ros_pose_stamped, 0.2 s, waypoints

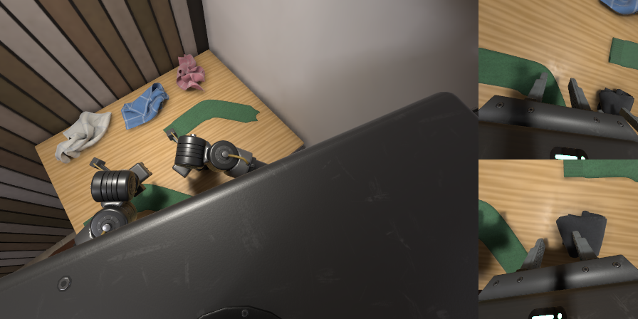R 413 25 894, 31 12 -94, 51 -86 7, 56. L 419 195 917, 42 4 -91, 29 -95 9, 42. Base. Head -24 68. Camera 102 -23 1572, 34 -15 -93, -41 -91 0
right_pose: {position: {x: 0.4126, y: 0.0249, z: 0.8945}, orientation: {x: -0.949, y: -0.267, z: -0.169, w: 0.013}}
right_gripper: {position: 0.0557}
left_pose: {position: {x: 0.4186, y: 0.1947, z: 0.9167}, orientation: {x: 0.964, y: 0.154, z: 0.216, w: 0.012}}
left_gripper: {position: 0.0418}
base: {forward: 0.0000, left: 0.0000, turn_left: 0.000}
head: {pan: -0.418, tilt: 1.185}

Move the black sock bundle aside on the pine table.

right_pose: {position: {x: 0.4096, y: 0.0131, z: 0.9125}, orientation: {x: -0.952, y: -0.241, z: -0.188, w: 0.024}}
right_gripper: {position: 0.0597}
left_pose: {position: {x: 0.4191, y: 0.1941, z: 0.9168}, orientation: {x: 0.964, y: 0.154, z: 0.216, w: 0.012}}
base: {forward: 0.0000, left: 0.0000, turn_left: -0.001}
